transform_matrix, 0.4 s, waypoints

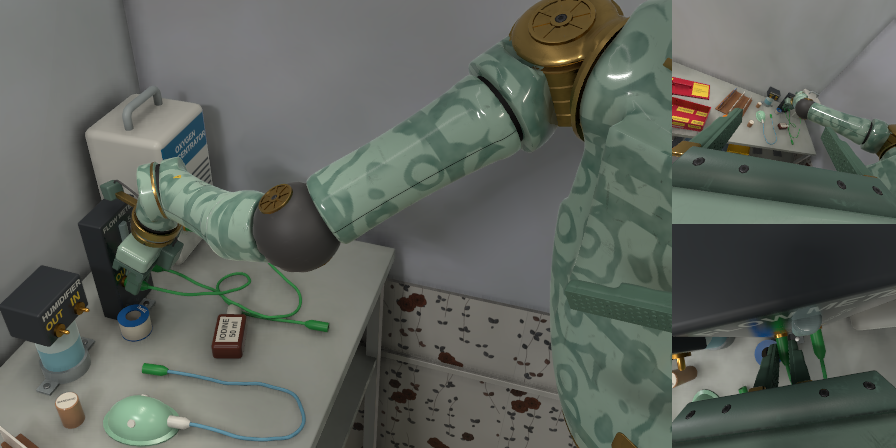R 385 -675 878, 23 -33 -91, -80 -60 2, 14. L 336 9 1275, 28 -92 -26, -87 -36 35, 110. Base. Camera 579 151 1580, -45 -66 -60, -82 57 -1
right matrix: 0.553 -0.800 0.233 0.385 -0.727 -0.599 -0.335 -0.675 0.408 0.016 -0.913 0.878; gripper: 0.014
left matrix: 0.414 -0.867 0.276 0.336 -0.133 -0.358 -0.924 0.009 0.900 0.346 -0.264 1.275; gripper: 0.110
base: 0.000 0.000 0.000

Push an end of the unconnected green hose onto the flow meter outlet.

right matrix: 0.549 -0.797 0.251 0.392 -0.713 -0.603 -0.358 -0.684 0.437 0.018 -0.899 0.876; gripper: 0.000
left matrix: 0.417 -0.866 0.275 0.339 -0.138 -0.359 -0.923 0.004 0.898 0.347 -0.269 1.274
base: 0.000 -0.001 0.001
